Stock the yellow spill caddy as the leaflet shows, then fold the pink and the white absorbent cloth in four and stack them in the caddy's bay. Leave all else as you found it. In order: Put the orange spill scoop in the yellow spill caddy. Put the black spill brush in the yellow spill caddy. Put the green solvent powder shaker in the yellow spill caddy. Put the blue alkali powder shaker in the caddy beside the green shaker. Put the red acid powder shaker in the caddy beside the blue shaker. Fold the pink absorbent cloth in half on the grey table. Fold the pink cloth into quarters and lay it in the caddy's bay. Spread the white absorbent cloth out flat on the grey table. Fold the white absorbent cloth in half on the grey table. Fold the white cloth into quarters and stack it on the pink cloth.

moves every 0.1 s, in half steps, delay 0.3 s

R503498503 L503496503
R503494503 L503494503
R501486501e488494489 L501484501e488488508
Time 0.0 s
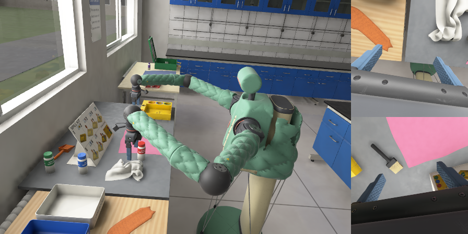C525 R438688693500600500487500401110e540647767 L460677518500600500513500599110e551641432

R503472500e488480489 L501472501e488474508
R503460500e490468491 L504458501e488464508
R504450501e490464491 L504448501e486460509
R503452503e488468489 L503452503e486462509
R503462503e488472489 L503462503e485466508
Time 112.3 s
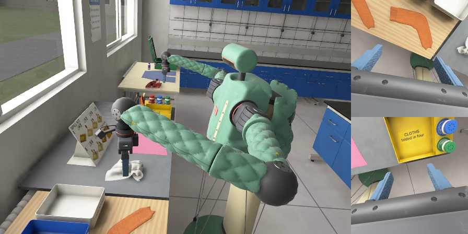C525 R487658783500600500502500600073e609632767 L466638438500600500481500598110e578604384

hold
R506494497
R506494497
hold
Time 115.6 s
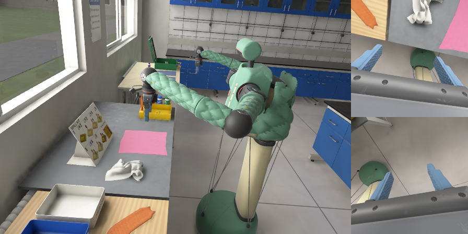C525 R568658883500600500523500597073e684632842 L475638551500600500502500600110e574604474

hold
hold
R500496497 L503498497
R493496493500498503500
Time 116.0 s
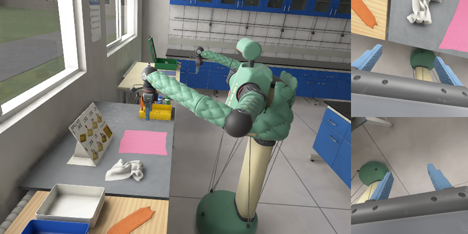C525 R569659883500600499523500597073e684632842 L475638551500600500502500600110e574604474

R480496487497496506500
R466494477495492509500
R453490471495490512500e476492511
R440488462494486516500e472488513
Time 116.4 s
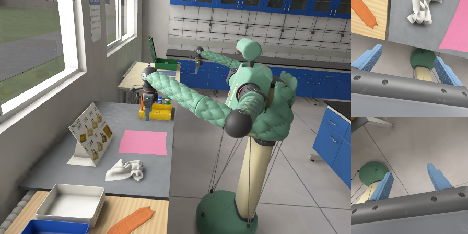C525 R566658882499600499521501598073e683632843 L475638551500600500502500600110e574604474

R429486451491484519500e468486514
R420484440488484522500e461488516
R409480430485482525500e457484517
R399476418484480526500e450484519
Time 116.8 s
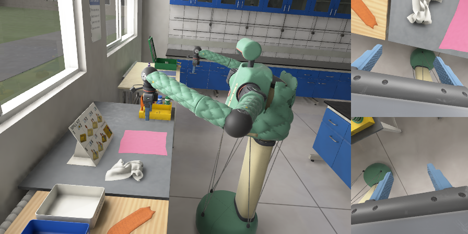C525 R554657875489599493512508599073e679630845 L475638551500600500502500600110e574604474

R393472404481478529500e444488519
R388466392479478532500e439484520
R387462383475478534500e440484518
R384454369473478535500e430482520
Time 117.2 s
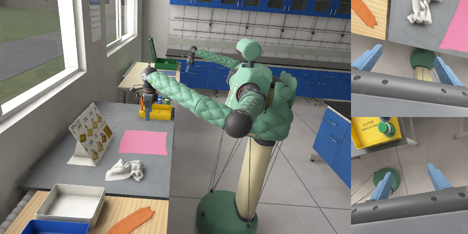C525 R531652856472593477493522597073e670627848 L475638551500600500502500600110e574604474

R386446360470480535500
R389440349465482535500
R393432345462484536500
R398428342459486533500
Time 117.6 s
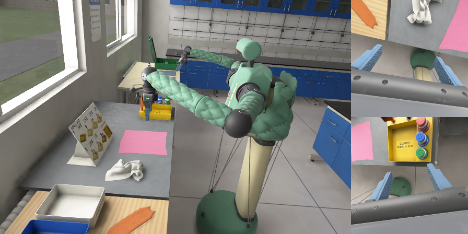C525 R510645833458581458475534591073e657624851 L475638551500600500502500600110e574605474

R404422339455490532500
R412420341452494529500
R417418339450496525500
R420420348450500519500
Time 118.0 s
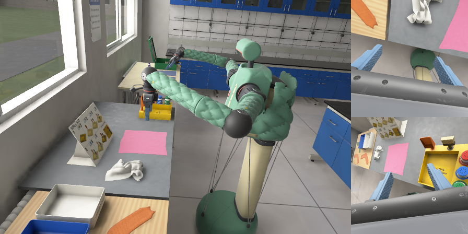C525 R488631801448554434457550575073e641622854 L475638551500600500502500600110e574605474

R424424355448504515500
R431432366448508509500
R431440371448512501500
R433454384452516494500
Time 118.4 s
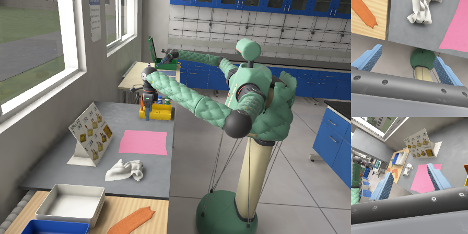C525 R471615770443521420449567554073e621620854 L475638551500600500502500600110e574605474

R430468393453520486500e386504479
R430484408457524482500e389506476
R424498423461528475500
R421514441465530468500e394510468
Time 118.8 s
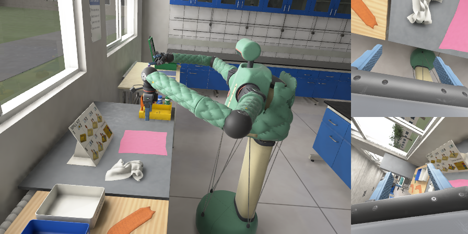C525 R456606746436496424456584533073e601620851 L475638551500600500502500600110e574605474

R415526457469534463500e395510463
R412538471474536457500e399512462
R419546482478536456500e403506460
R424556488482536451500e406502457
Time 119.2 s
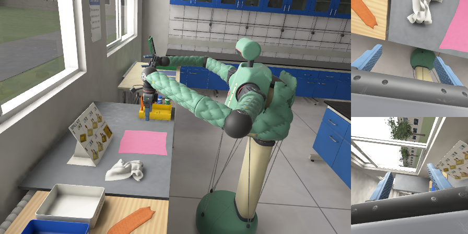C525 R437610732418496443485598515073e581621845 L475638551500600500502500600110e574605474

R435564491487536450500e409502454
R449568488491534448500e412500451
R463574485494530448500e417502451
R476576478496526445500e419500450
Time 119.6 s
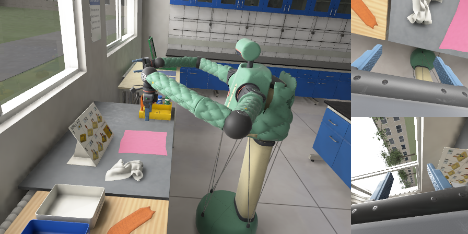C525 R423620729410517461517598503073e564622837 L475638551500600500502500600110e574605474

R492576473499524445500e421500447
R506570467502520448500e426498448
R518568462503516446500e427500444
R528562463505512447500e433502446
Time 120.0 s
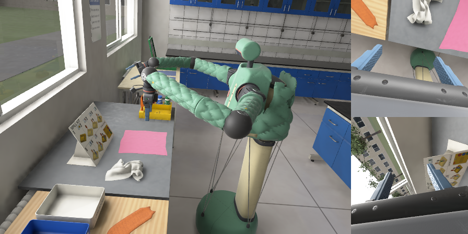C525 R417638724418554478556583493073e550622829 L475638551500600500502500600110e575605474

R535552462505508450500e437500448
R542544463506506452500e440500447
R547536464509504454500e443500447
R549530464509502457500
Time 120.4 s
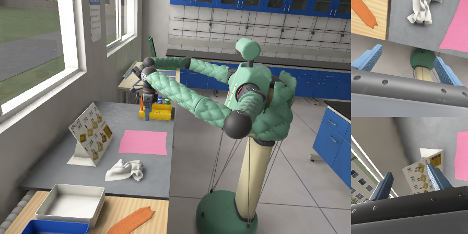C525 R422650716438577485579561491073e539621819 L475638550500600500502500600110e575604474

R548522465507500460500
R547516470507498463500
R547512473508498467500
R543506477509498470500
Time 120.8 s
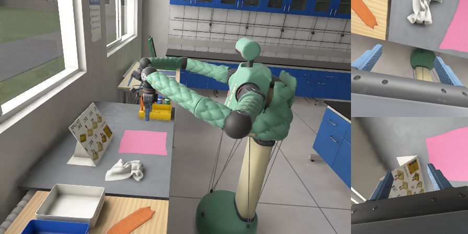C525 R432657708468594492595531492073e530620811 L475638550500600500502500600110e575604474

R540502480507496471500
R536500481506496476500e472512466
R531498487503496481500e476512470
R525498490504496484500
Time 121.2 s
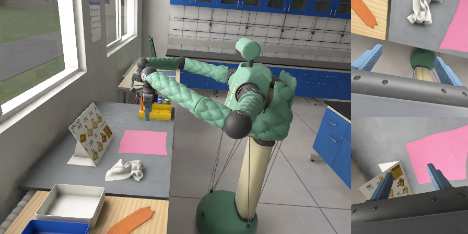C525 R439659703486599497599513495073e525618804 L475638550500600500502500600110e575604474

R520494493502498489500
R515496495502498491500
R510496498
hold
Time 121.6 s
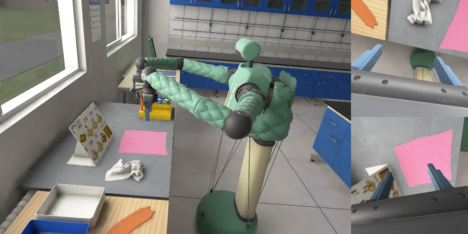C525 R445659700499600499600501498073e522619801 L475638550500600500502500600110e575604474

hold
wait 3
R502498507
R503500508
hold
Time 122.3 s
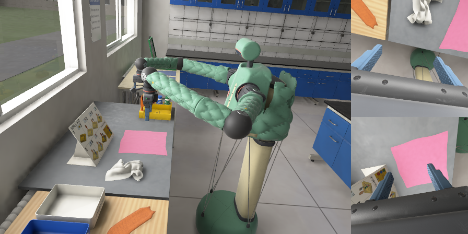C525 R445659700500600500600500499073e522619800 L475638550500600500502500600110e575604474

hold
hold
R490524502500500500477 L490518520500512500460
R476556500 L475540539500526500460
R460590499500498500500 L457564558500536500460
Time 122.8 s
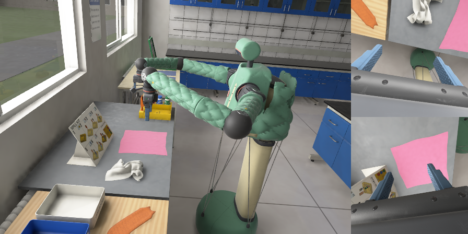C525 R445659701500600500600500499073e522619801 L475638550500600500502500600110e575604474

R450610498e476552464 L446580570500544500465
R449622497500498500500e474552460 L444588576500546500500
R449620497500496500500 L445586577499546501500e410514553
R453620495 L448584577500546503500e409518558
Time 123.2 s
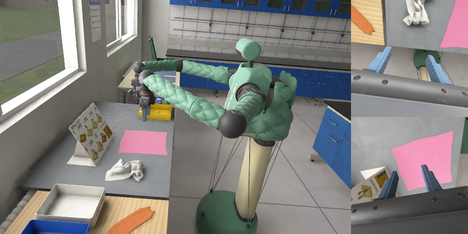C525 R438676700500600500600500500050e519627797 L467651561500600500525500597050e563606479

R452614496 L448582574500544503500e413520559
R453618495500498503500 L448586574501544501500e412528566
R452614496500496503500 L445586577500544500500
R462594497 L442586577500544500500
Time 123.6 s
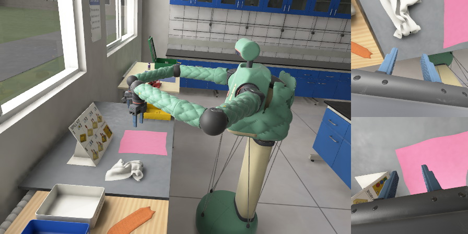C525 R427701699501600500600499501050e515637790 L455669576500600500555500583050e548609488

R472564498 L444584576500544503500
R489534500 L445588577500544503500
R497506500 L447584576500544503500e420544587
L445586577501546501500e422542594
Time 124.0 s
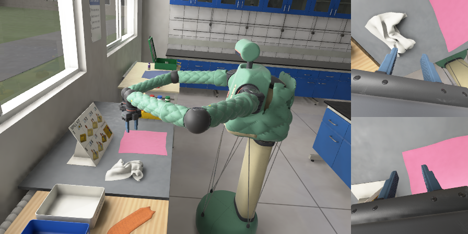C525 R419720698501600500600499503050e512647782 L444686589501600500576499565050e532616502

Re492504479 L444586576501546501500e425550597
L444590576499546501500e432560601
L445578572500544503500e439556599
L456570560500540503500e451554588
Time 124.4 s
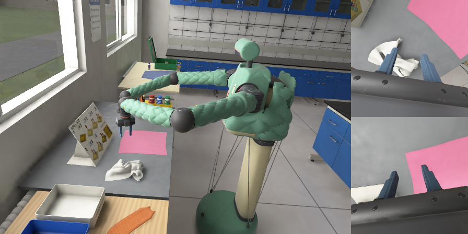C525 R418723698500600500600500503050e512648781 L431707607501600500594499533050e518624518

L468546544500530503500e463540572
L484520523500516503500
hold
hold
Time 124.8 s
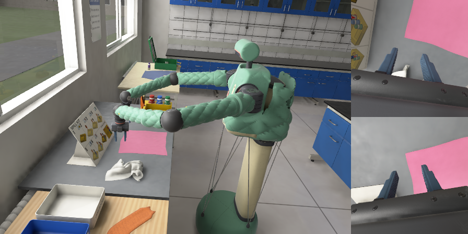C525 R417723698500600500600500503050e512647781 L422721618500600500600500508050e509632532

hold
hold
hold
L500498503
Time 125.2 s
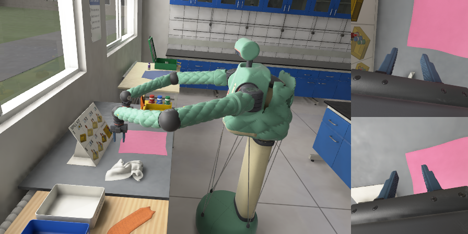C525 R418723698500600500600500503050e512647781 L420723620499600500600501504050e508633534

R501496499
R501496499
L501496501
hold
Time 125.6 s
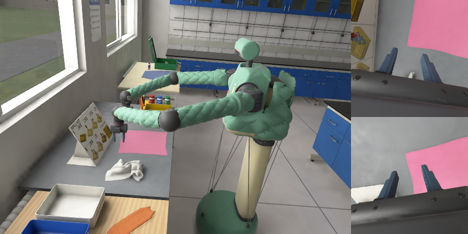C525 R417723698500600500600500503050e512647781 L420723620500600500600500504050e508633534

hold
R503526503500498500500 L504524501
R504554504 L506554500
R504570504499498499500 L508572500500498497500
R502566504 L506566500e490542532
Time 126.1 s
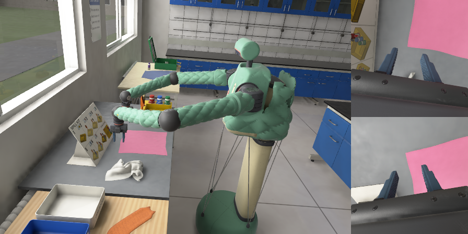C525 R417723697500600500600500503050e512648781 L420723621499600500600501504050e508634534

R503554503e494534471 L507552501
R504536501e492520473 L503534500
R503524500e493520472 L503526500
R506526500e493526472 L506528500
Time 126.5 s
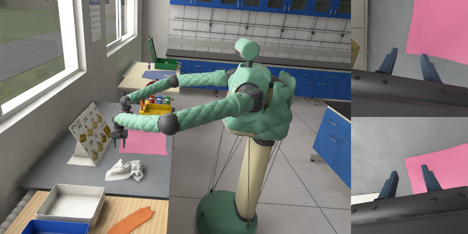C525 R418738698501600500600499505050e513655779 L421738621501600500600499505050e507640537

R501516499 L503516500
hold
hold
hold
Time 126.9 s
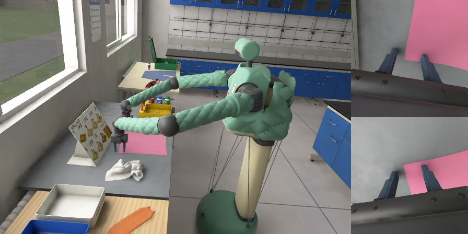C525 R418744698501600500600499505050e513657778 L421744621501600500600499505050e507643538

R501502501501500501460 L501502501500500500460
R501502501500500503460 L501502501499500501460
R501502501499500501460 L503502500500500503460
R501502501499500501490 L501502499500500503467
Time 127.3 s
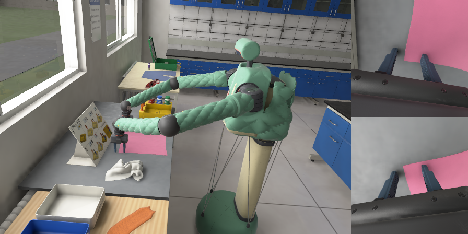C525 R418744698501600500600499505047e513657777 L421744621501600500600499505050e507643539

R501502501501500501495
R501502501501500501495 L500502500500500500500
R503502500500500500493
R503502500500500500495
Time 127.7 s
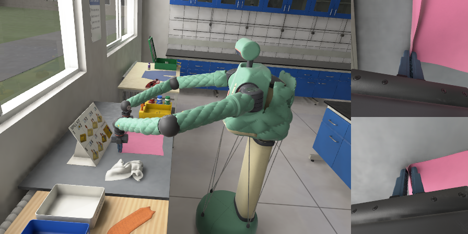C525 R418744698500600500600500505015e513657777 L421744621500600500600500505002e507643538

hold
hold
hold
hold
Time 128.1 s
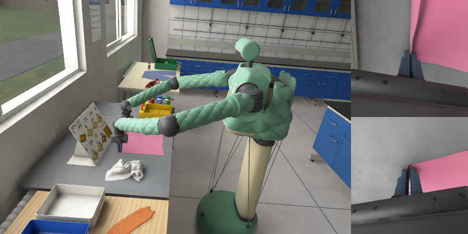C525 R418744698501600500600499505005e513657777 L421744621501600500600499505002e507643538

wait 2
R511476502499500501500 L511476500
R523448502 L523448499500500503500
R537426501500500506500 L537424501500500506500
R548422501500500508500e511470535 L550422502499500507500
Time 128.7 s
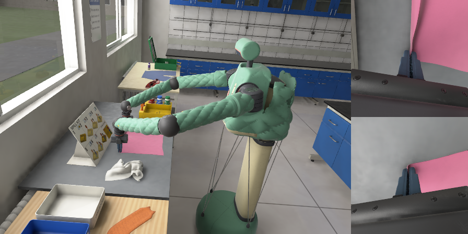C525 R419741698500600500600500505003e513657778 L422742621501600500600499505002e508643538

R561426502499500510500e517470543 L560426503499500510500
R565434503499500510500 L567438501499500513500
R571450503500500511500 L571448500499500513500e520474464
R574458502499500513500 L575458501499500513500e520478467
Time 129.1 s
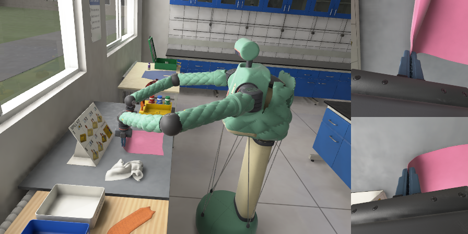C525 R429727699493600500600507505003e517649789 L432727621494600500600506505002e512635528

R579470502499500516500 L578466504501500514500e520484469
R584476503499500516500 L585478502501500514500
R585486502499498516500 L585486502499500516500
R585494502499498516500 L585494502499500516500
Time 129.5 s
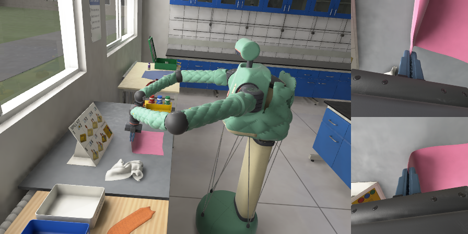C525 R442719699484599499599516504003e525646801 L445719622485599500599515505002e518628518

R586506503499500516500 L586506503499500516500
R582514502501500514500 L582516502499500516500e515518484
R581528501501500514500 L579528502499500516500e512522487
R578534501499500516500 L579534502501500514500e511528491
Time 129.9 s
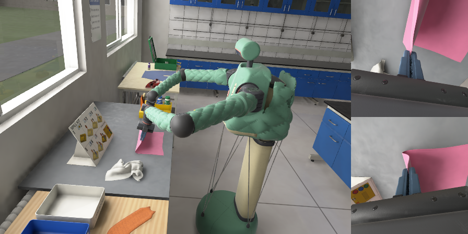C525 R462719700472596499596528505003e533647811 L465719622472596499596528505002e524629510

R571544503499500513500 L571542503499500513500
R561544502499500510500 L561544502499500510500
R547542502500500508500e514524505 L545544501499500507500
R534538501 L535538500500500506500
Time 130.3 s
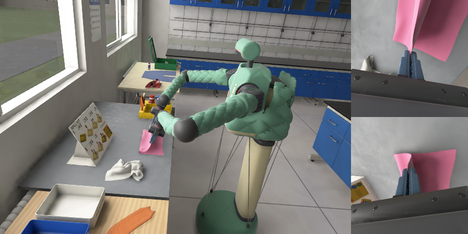C525 R476726700463593498593537505003e541652817 L480726623463593499593537504002e527634507

R524534500499500504500 L525536499500500506500
R523536499 L521536501
R521536501500500503500 L520536502500500503500
R517534499 L517534499e496520510
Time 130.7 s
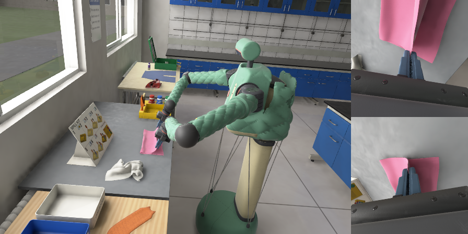C525 R482734701460591498591540505003e544656818 L486734623460591499591540505002e528641507

R511522500500500503500 L513522498
hold
hold
hold
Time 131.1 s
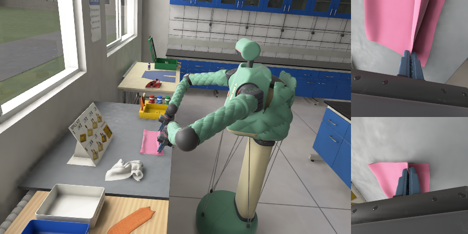C525 R486741701458591498591542505003e546660818 L489741623459591499591541505002e528645508

L500498500499500501500
hold
L503498500
hold
R503496500500500500528 L503496500500500500528
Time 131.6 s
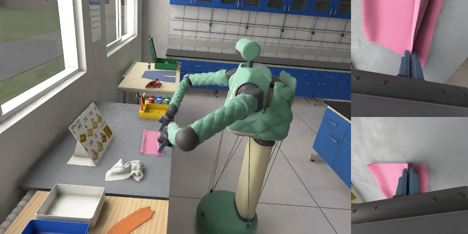C525 R486741701458591498591542505003e546660818 L489741623458591498591542504002e528645508

R506492500 L506492500
R508486500 L508486500
R511484500 L511484500
R513480501 L511482500
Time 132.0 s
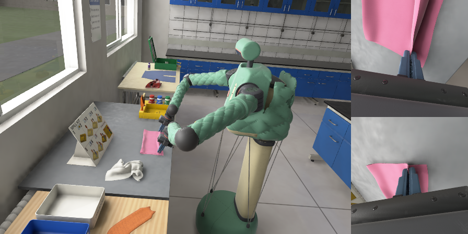C525 R486741701458591498591542505013e546660818 L489741623458591498591542504002e528645508

R516460501 L511474500
R520436496501496499500 L513466501
R512420481510478495500e471452493 L513462501
R496418463519460491500 L514460502503496500500
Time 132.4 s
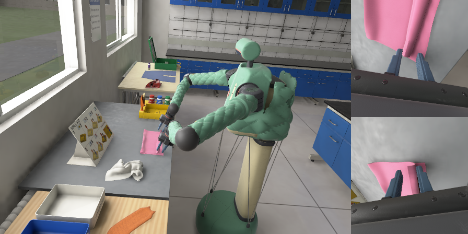C525 R488736701458591498591542505031e547658820 L491737623458591498591542504030e529643507

R478434447523446486500 L515446516510480498500
R468456438525438485500 L514434535520460496500e482494519
R460474437523434483500 L509442552524444495500
R458482437522432482500 L503458559527438495500
